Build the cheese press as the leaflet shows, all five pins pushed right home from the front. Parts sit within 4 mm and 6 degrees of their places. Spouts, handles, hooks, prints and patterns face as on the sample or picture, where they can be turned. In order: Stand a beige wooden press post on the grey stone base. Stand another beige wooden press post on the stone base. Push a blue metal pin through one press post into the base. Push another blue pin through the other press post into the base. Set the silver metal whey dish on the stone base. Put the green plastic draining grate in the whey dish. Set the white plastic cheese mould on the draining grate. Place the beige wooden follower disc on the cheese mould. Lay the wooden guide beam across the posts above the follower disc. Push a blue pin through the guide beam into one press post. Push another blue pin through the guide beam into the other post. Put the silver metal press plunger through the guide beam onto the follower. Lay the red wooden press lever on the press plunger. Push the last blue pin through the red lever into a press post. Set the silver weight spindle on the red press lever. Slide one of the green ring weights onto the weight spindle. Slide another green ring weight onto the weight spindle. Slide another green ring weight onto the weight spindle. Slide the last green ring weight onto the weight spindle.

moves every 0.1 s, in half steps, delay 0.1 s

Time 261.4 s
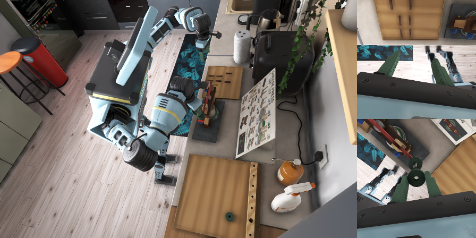C554 R487713409517598513562500422036e437675338 L507720512500600500454500411070e467688575

R523498514498500500500
R521502515
R514506510
R505510503
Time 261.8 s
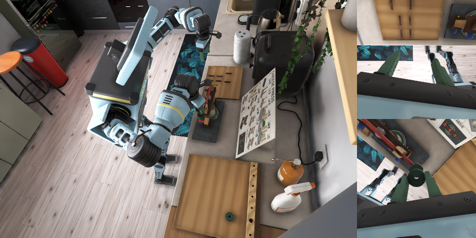C554 R491713412516598512562499422036e440675341 L507721512500600500454500411070e467688575

R500512500
R500512498
R500508500
hold
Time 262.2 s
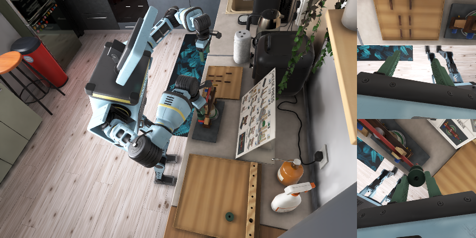C554 R491716412516598512562499422036e441676342 L507721512500600500454500411070e467688575

R500500500
hold
R500500500
R500508500
R500518502
R500528502e499506496
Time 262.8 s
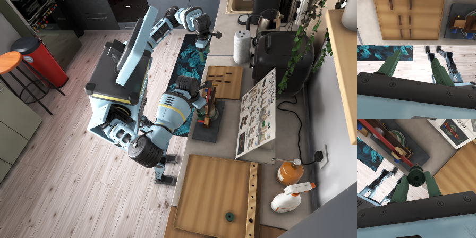C554 R491716412516598512562499422036e441676341 L507721512500600500454500411070e467688575

R500530502
R500524500
R500514500
R500508500
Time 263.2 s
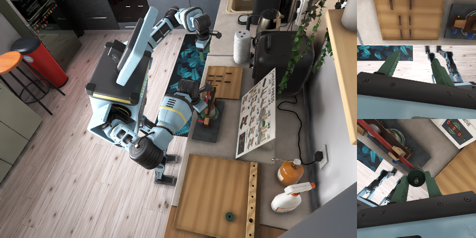C554 R491722412516598512562499422036e441678341 L507720512500600500454500411070e467688575

hold
hold
R500500500500500500518
hold
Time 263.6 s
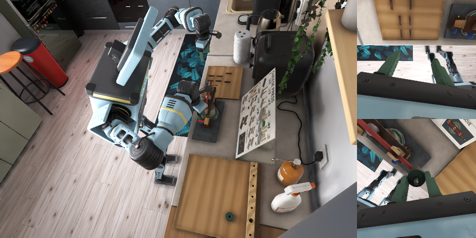C554 R491723412516598512562499422036e441678341 L507721512500600500454500411070e467688575

hold
hold
hold
hold
R500484500
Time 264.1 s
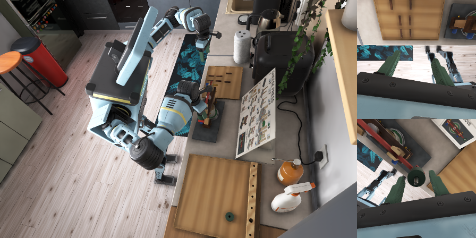C554 R491723412516598512562499422054e441678341 L507721512500600500454500411070e467688575

R500466498
R494446487
R490440467
R489464433
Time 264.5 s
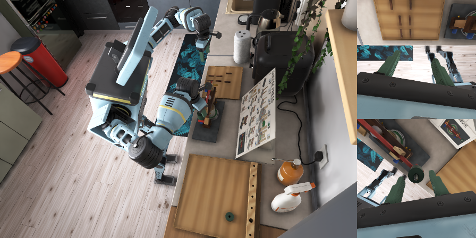C554 R491717411517598512562499422054e440676341 L507721512500600500454500411070e467688575

R491500408500502500500e447518450
R503530398500504502500
R516542400500506502500
R522552401500506502500
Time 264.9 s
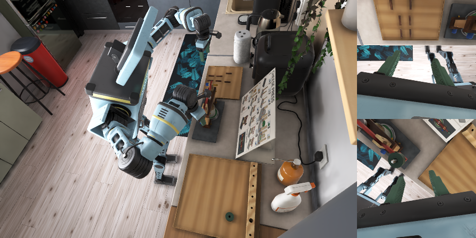C554 R490714394517598512561499421054e430679332 L507720512500600500454500411070e467688575

R523548405500506500500
R523548405498506500500
R523550405498506500500e470528479
R523552405500506500500e473524482
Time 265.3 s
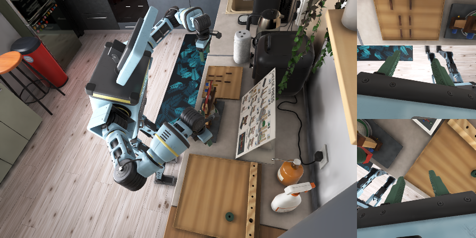C554 R495724376517598512558500419054e423688325 L507721512500600500454500411070e467688575

R523552405500506498500
R521556407498506500500
R521554409500506500500
R521556409
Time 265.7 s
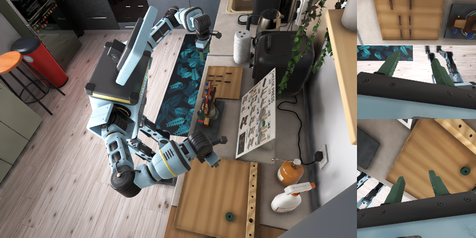C554 R500735356517598511555500416054e419694321 L507721512500600500454500411070e467688575

R521558409498504498500
R521560409498506500500
R522560411500506500500
R520558414500506498500e519512505
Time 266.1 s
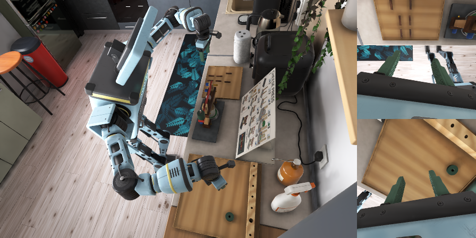C554 R505749333517598511551500414054e419699321 L507721512500600500454500411070e467688575

R520558414498506498500
R520558415
R519556422500504500500
R516542438500504500500
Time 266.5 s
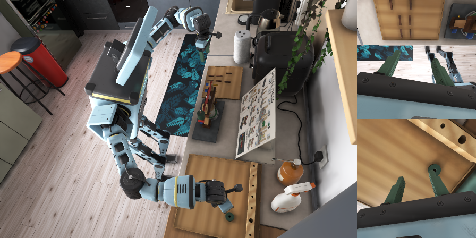C554 R510762315518598510548500412054e424703323 L507720512500600500454500411070e467688575

R510526462
R505510483498502498500
hold
hold
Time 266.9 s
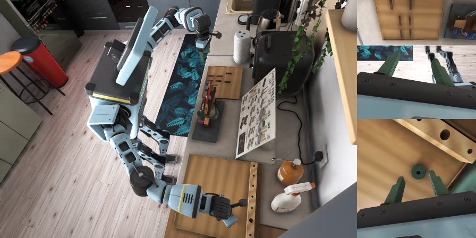C554 R512769305518598510546500411054e430707326 L507721512500600500454500411070e467688575

R500500502
hold
R500502500
R502512498
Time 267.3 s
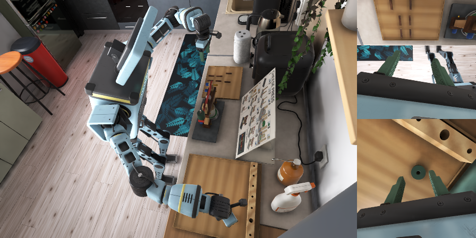C554 R512769305519598509545500411054e429707325 L507721512500600500454500411070e467688575

R504524497
R506532499
R504536497
R502530498
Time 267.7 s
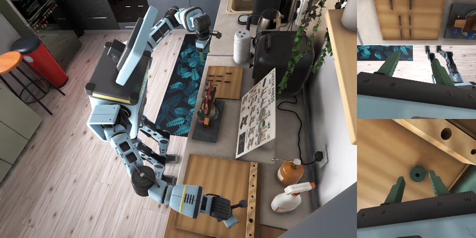C554 R513773305519598509545500411054e431709326 L507721512500600500454500411070e467688575

R500524500
R500514500
hold
hold
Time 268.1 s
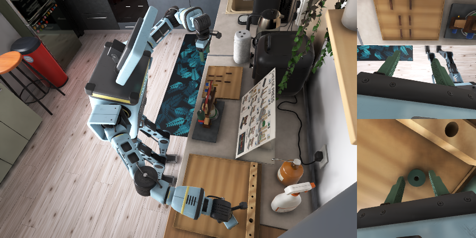C554 R513778304519598509545500411054e432711327 L507721512500600500454500411070e467688575

R500498500500500500460
R500498500500500500460
R500500500500500500460
R500500500500500500462
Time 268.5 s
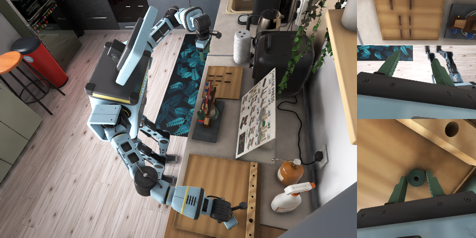C554 R513778304519598509545500411038e432711327 L507721512500600500454500411070e467688575

hold
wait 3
R500484500
R500462502
R499430506
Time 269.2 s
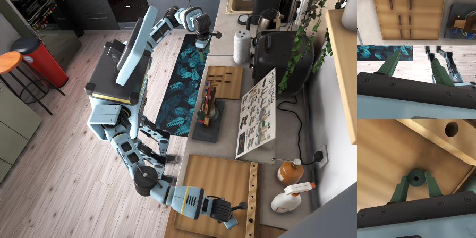C554 R513777304519598509545500411037e432711327 L507721512500600500454500411070e467688575

R496408513
R491402532502498500500
R485410553502496500500
R478426573500496502500
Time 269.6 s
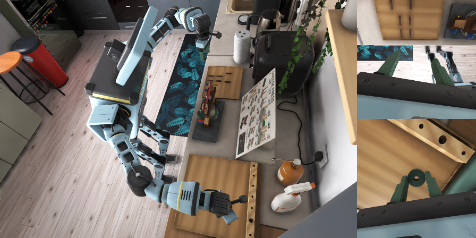C554 R513760308519598509546500411037e428704324 L507720512500600500454500411070e467688575

R474438587500496502500e463470486
R473450596502494500500
R472452598502494500500
R470454598502494502500
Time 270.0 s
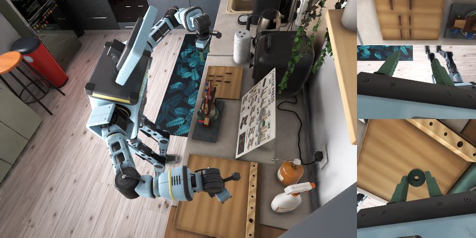C554 R507745326519598510549499413037e419698321 L507720512500600500454500411070e467688575

R472452600502494500500
R472452600500494500500
R472452600500494502500e503476504
R472452600502494502500e510472509
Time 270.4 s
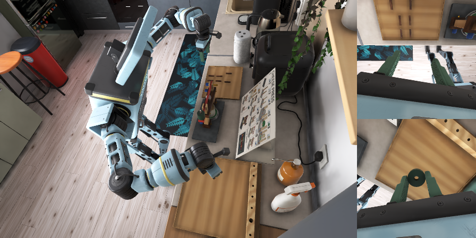C554 R500735347518598510553499415037e416695320 L507721512500600500454500411070e467688575

R472452598502494502500e512476510
R472450598502494500500e516472513
R472454598500496500500e523468518
R472452600500494500500e528462524
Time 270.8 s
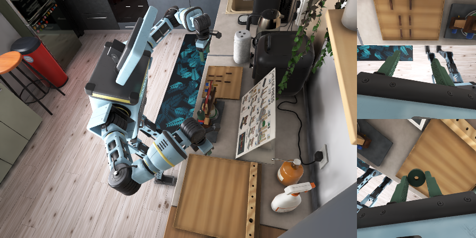C554 R494725368517598512556500417037e419689323 L507721512500600500454500411070e467688575

R472452600502494500500
R474452600502494500500
R476458597
R487470591500496500500
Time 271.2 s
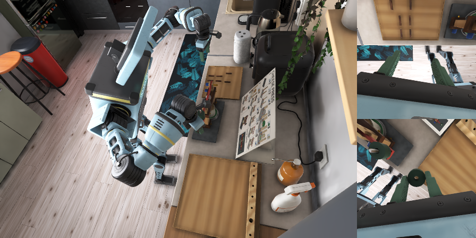C554 R487715389517598512560500420037e426681328 L507720512500600500454500411070e467688575

R499486581
R508498561e532478533
R511504543e523482527
R505502519
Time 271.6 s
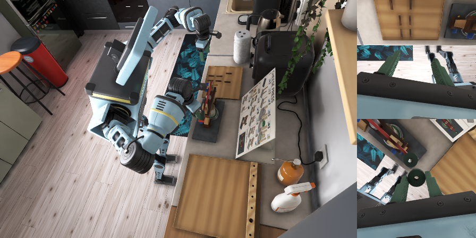C554 R486711406517598512561499421037e434675337 L507721512500600500454500411070e467688575

R501500506
hold
hold
R509502505
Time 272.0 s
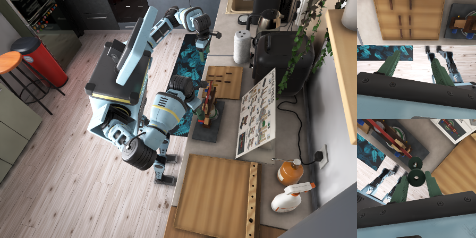C554 R487711409517598512561500421037e436673339 L507721512500600500454500411070e467688575

R516504511
R523506514
R523508514498500502500
R516510510
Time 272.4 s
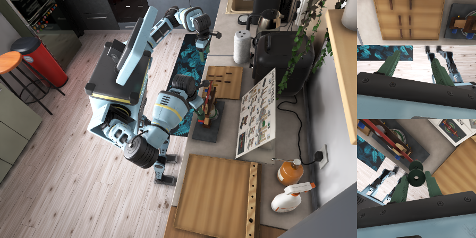C554 R489712411516598512561500421037e438673341 L507721512500600500454500411070e467688575

R505514503
R500514500
R500512498
R500506500
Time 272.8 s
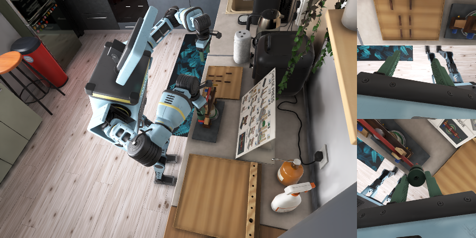C554 R491715412515598512561500421037e441674342 L507721512500600500454500411070e467688575

hold
hold
hold
R500510500
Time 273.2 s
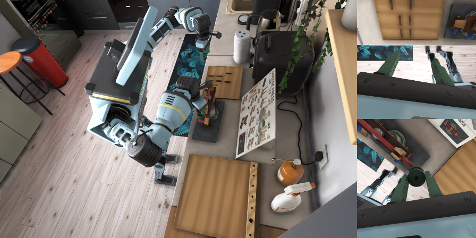C554 R491716412515598512561500421037e441675342 L507721512500600500454500411070e467688575

R500522502
R500524502
R500516502
R500508502
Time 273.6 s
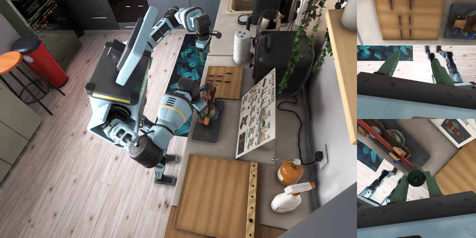C554 R492720412515598512561500421037e441676342 L507721512500600500454500411070e467688575

hold
hold
R500502500500500500517
hold
hold
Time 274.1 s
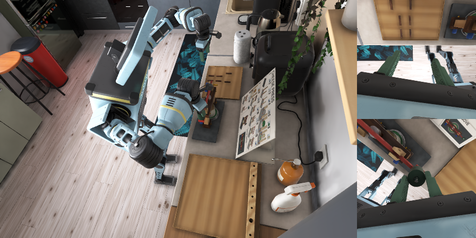C554 R492720413516598512561500421037e441677341 L507721512500600500454500411070e467688575

hold
hold
hold
R500482500
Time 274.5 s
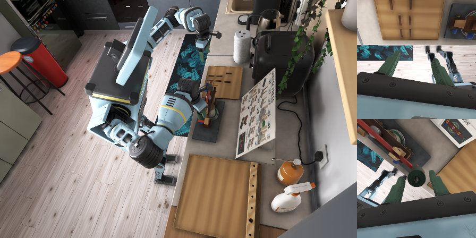C554 R492721413516598512561500421054e441677341 L507721512500600500454500411070e467688575

R499466496
R492456475
R484460452
R483474448
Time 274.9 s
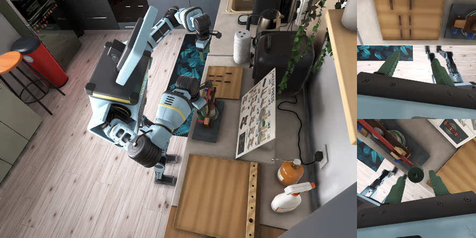C554 R491715411516598512561500421054e440675341 L507721512500600500454500411070e467688575

R485490458e470500477
R492498477
hold
hold
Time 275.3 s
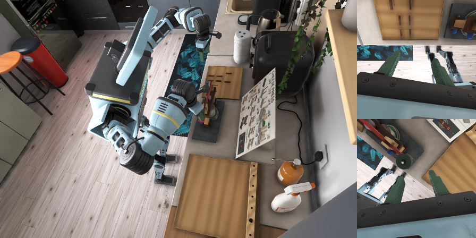C554 R488711402516598512561500421054e433675335 L507721512500600500454500411070e467688575

hold
hold
hold
hold
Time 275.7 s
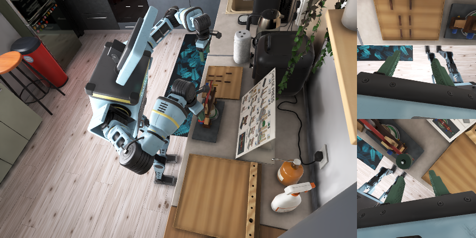C554 R488711402516598512561500421054e433675336 L507721512500600500454500411070e467688575

hold
hold
hold
hold
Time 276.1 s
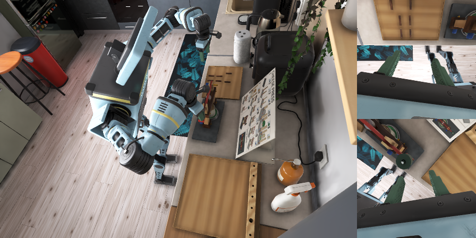C554 R488711402516598512561500421054e433675336 L507721512500600500454500411070e467688575

hold
hold
hold
hold
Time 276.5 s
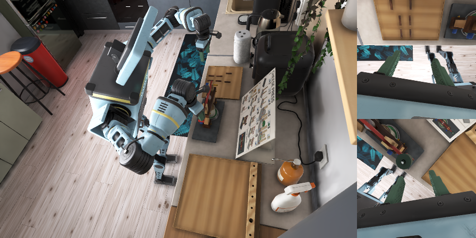C554 R488711402516598512561500421054e433675336 L507721512500600500454500411070e467688575

done
